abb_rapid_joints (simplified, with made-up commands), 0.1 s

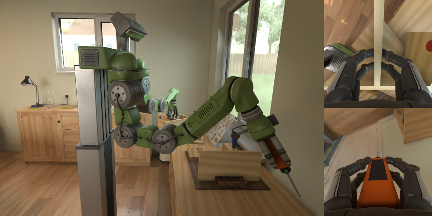R joints 24 4 76 58 50 -131 -45, 591 -415 1092, 52 -19 -83, 34 94 0, 30, tips 19 -22 145, 18 24 145, -18 26 146, -18 -25 146. L joints 63 32 37 40 48 -136 -159, 327 712 913, -3 7 -100, 83 56 1, 8, tips 19 11 145, 18 -13 145, -18 -13 145, -18 11 144. Torso joints 678. Base. Camera 221 -952 1362, 1 98 -20, 100 0 1
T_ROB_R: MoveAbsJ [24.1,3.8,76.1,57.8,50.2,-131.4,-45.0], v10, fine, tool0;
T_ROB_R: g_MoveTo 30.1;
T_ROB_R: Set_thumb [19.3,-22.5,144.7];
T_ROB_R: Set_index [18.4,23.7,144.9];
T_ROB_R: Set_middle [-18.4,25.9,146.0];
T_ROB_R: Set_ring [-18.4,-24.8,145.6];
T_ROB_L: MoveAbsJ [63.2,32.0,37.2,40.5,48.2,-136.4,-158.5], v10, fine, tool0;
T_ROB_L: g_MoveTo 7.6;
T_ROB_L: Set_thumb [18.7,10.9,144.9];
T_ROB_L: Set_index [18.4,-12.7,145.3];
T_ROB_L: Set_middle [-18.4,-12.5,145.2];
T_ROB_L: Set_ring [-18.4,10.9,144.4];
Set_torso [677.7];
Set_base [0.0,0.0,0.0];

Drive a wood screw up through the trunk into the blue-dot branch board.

T_ROB_R: MoveAbsJ [24.2,3.5,76.4,57.9,50.5,-131.6,-44.9], v20, fine, tool0;
T_ROB_R: g_MoveTo 15.5;
T_ROB_R: Set_thumb [18.1,12.7,126.5];
T_ROB_R: Set_index [19.4,-26.4,109.8];
T_ROB_R: Set_middle [-17.4,-24.3,117.8];
T_ROB_R: Set_ring [-17.4,25.0,114.6];
T_ROB_L: MoveAbsJ [63.5,30.7,38.4,41.5,48.4,-136.9,-158.5], v60, fine, tool0;
T_ROB_L: g_MoveTo 0.0;
T_ROB_L: Set_thumb [18.7,-23.4,121.4];
T_ROB_L: Set_index [18.4,34.9,107.6];
T_ROB_L: Set_middle [-18.4,36.0,107.8];
T_ROB_L: Set_ring [-18.4,-36.4,107.1];
Set_base [-0.1,0.2,0.0];
